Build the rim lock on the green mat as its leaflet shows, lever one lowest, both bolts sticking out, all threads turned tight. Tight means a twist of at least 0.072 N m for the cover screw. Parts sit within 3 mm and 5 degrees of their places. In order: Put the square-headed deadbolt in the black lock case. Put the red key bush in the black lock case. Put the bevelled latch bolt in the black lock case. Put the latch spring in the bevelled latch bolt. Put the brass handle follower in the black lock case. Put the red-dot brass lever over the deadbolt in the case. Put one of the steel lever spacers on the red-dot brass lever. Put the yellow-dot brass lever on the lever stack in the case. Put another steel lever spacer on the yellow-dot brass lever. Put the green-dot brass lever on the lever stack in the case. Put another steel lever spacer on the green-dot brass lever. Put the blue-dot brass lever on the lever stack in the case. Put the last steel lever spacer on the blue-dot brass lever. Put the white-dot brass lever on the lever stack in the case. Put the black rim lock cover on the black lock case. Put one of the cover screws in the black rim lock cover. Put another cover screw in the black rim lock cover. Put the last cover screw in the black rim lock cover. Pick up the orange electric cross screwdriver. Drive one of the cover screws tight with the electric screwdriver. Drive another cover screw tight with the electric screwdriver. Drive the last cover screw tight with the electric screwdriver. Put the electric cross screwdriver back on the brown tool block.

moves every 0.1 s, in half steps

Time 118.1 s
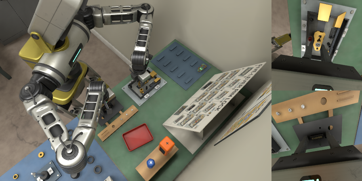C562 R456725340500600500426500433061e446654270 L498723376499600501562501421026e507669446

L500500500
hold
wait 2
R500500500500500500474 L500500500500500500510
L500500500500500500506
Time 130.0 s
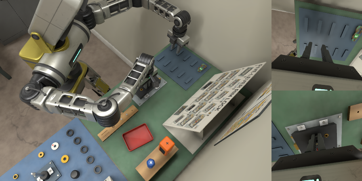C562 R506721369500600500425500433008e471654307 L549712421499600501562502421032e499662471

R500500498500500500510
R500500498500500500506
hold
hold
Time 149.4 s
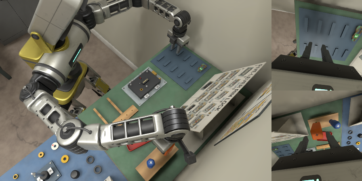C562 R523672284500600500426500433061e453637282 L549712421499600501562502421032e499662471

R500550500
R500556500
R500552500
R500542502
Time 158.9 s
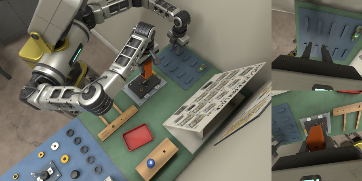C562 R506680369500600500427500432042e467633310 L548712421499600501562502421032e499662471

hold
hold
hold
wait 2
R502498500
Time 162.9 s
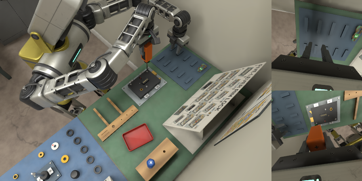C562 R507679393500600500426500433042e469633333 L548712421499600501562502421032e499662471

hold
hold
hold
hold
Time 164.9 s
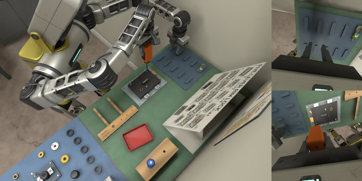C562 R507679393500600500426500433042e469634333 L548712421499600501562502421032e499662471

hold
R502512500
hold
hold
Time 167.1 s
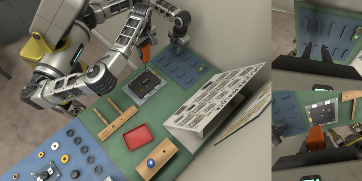C562 R502673388501600501426502433042e468631327 L549711421499600501562502421032e499662471

R414472426e476470407
R418502424e473488398
R425508431e474496412
R450516458
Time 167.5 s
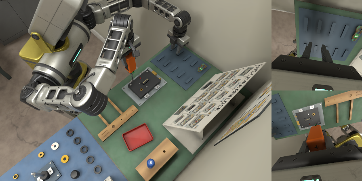C562 R486673373501600500426501433042e463627307 L549711421499600501562502421032e499662471

R480524484
R496520498
hold
hold
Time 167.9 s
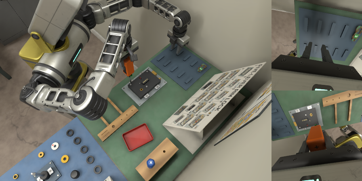C562 R485677372500600500426500433042e463629304 L549712421499600501562502421032e499662471

hold
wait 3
R498502502
R498504502
hold
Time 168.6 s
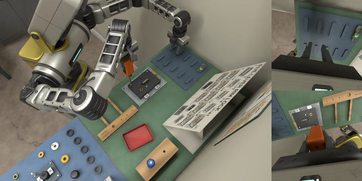C562 R485677373500600500426500433042e463629304 L549712421499600501562502421032e499662471

hold
hold
R500502502
R500504502
R498506500
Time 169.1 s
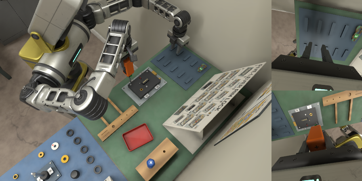C562 R485678373500600500426500433042e463629304 L549712421499600501562502421032e499662471

R498506500
R500506500
R500510500
hold
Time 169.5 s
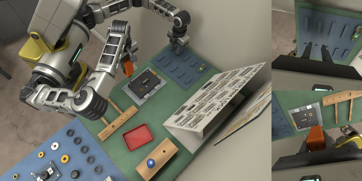C562 R484679373500600500426500433042e463629304 L548712421499600501562502421032e499662471

hold
hold
hold
hold
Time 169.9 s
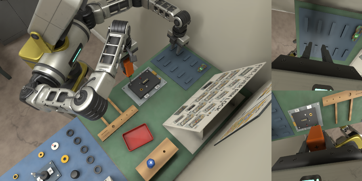C562 R484679373500600500426500433042e463629304 L548712421499600501562502421032e499662471

R500510500
hold
hold
R500510500
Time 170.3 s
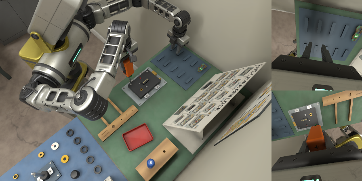C562 R484679373500600500426500433042e463629304 L548712421499600501562502421032e499662471

hold
hold
R500510500
hold
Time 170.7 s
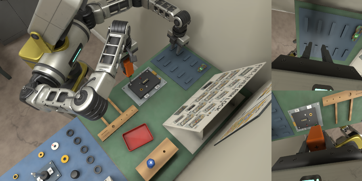C562 R484679373500600500426500433042e463629304 L548712421499600501562502421032e499662471

hold
R500510500
hold
hold
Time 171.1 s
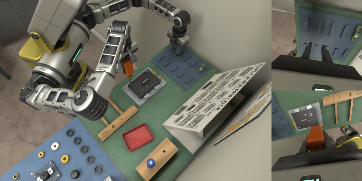C562 R484679373500600500426500433042e463629304 L548712421499600501562502421032e499662471

R500510500
hold
R500510500
hold
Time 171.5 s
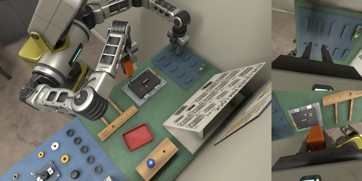C562 R484679373500600500426500433042e463630304 L548712421499600501562502421032e499662471

R500512500
hold
hold
hold
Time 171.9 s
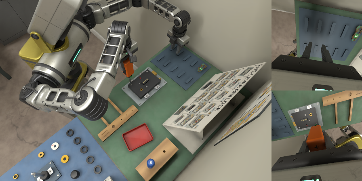C562 R484679373500600500426500433042e463630304 L548712421499600501562502421032e499662471

hold
hold
hold
hold
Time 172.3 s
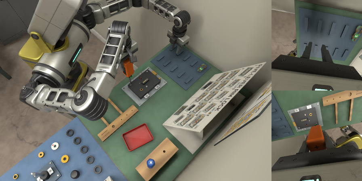C562 R484680373500600500426500433042e463630304 L548712421499600501562502421032e499662471

R500510500
hold
hold
hold
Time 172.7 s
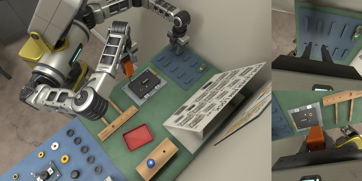C562 R484680373500600500426500433042e463630304 L548712421499600501562502421032e499662471

hold
hold
hold
hold
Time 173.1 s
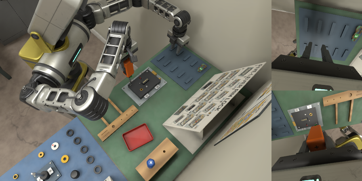C562 R484680373500600499427500432042e464630304 L549712421499600501562502421032e499662471

hold
hold
hold
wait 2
R500494500
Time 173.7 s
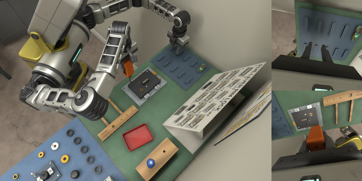C562 R484680373501600500427500432042e464630304 L548712421499600501562502421032e499662471

R502476496
R511452475
R520432448
R532442417
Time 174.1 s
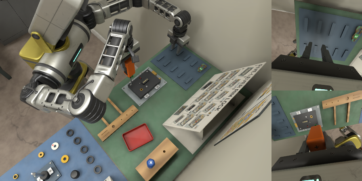C562 R487672368500600500426500433042e461628301 L549711421499600501562502421032e499662471

R542480398
R547492387
R545490386e468512444
R545488388e469508454
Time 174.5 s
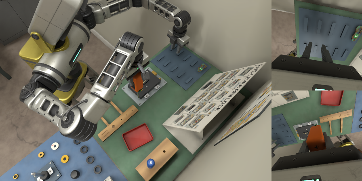C562 R496669344500600500426500433042e455631288 L549712421499600501562502421032e499662471

R545488388e464494462
R545490386e469494470
R545488388e480502478
R547488389e490508485
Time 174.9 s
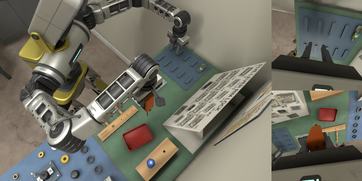C562 R507667320500600500426500433042e449631281 L549712421499600501562502421032e499662471

R547488389e497504494
R545490388
R545490390
R542498398
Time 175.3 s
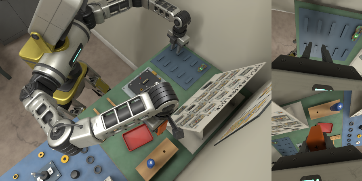C562 R517665296500600501426500433042e450632281 L549712421499600502562502421032e499662471

R536508415
R522520450
R510524483
R502516498
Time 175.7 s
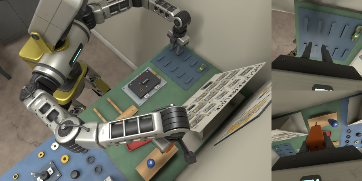C562 R522669284500600500426500433042e453635282 L549712421499600502562502421032e499662471

R500504502
hold
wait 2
R500498502
R500498504
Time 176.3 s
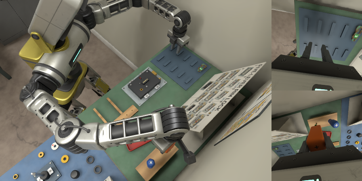C562 R522670284500600500426500433042e453635282 L549712421499600502562502421032e499662471

hold
hold
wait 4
R502506500
R502518500
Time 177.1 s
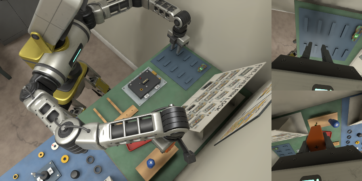C562 R522670284500600500426500433042e453635282 L549712421499600501562502421032e499662471

R500530500
R500538500
R500546500
R500552500
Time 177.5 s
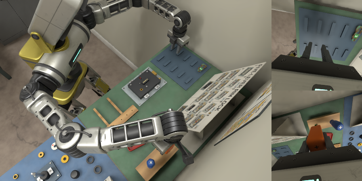C562 R522679284500600500426500433042e452639279 L549712421499600501562502421032e499662471

R500550500
R500538500
R500518502
hold
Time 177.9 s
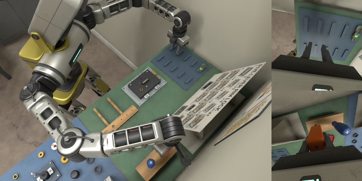C562 R522687284500600500426500433042e451643277 L549712421499600502562502421032e499662471

R500498500
hold
hold
hold
R500500500500500500512
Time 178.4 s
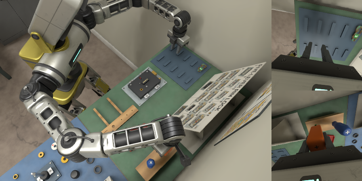C562 R522687284500600500426500433042e451643277 L549712421499600502562502421032e499662471

hold
hold
hold
R498492500
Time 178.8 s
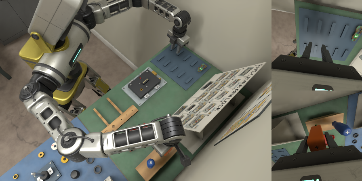C562 R522687284500600500426500433054e451643277 L549712421499600501562502421032e499662471

R498476500
R500452500
R500430502
R491424511500500500505
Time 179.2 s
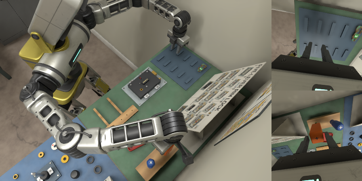C562 R522675284500600500426500433054e452639279 L549712421499600502562502421032e499662471

R475434527
R458454550500500500513
R442478568e461482471
R440494566500500500503
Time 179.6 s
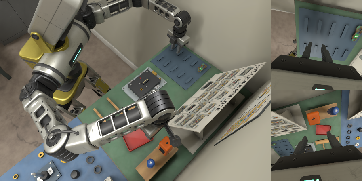C562 R512667296501600500426500433070e447634277 L549712421499600501562502421032e499662471

R456500549
R477502530
R491502511
R498500502
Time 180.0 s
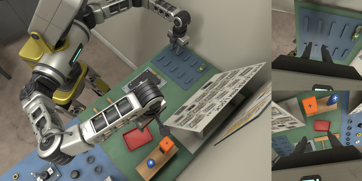C562 R507667301501600500426500433070e443633274 L549712421499600501562502421032e499662471

hold
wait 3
R500502498
hold
hold
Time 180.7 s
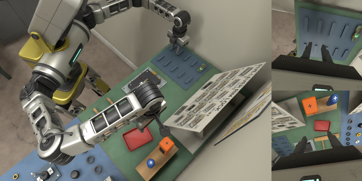C562 R507667301501600500426500433070e443633274 L549712421499600501562502421032e499662471

hold
hold
hold
hold
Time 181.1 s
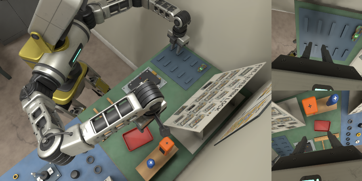C562 R507667301501600500426500433070e443633274 L549712421499600501562502421032e499662471

hold
hold
hold
hold
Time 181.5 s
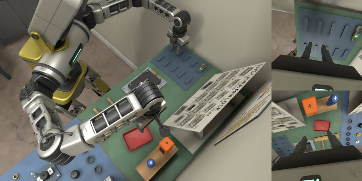C562 R507667301501600500426500433070e443633274 L549712421499600501562502421032e499662471

done
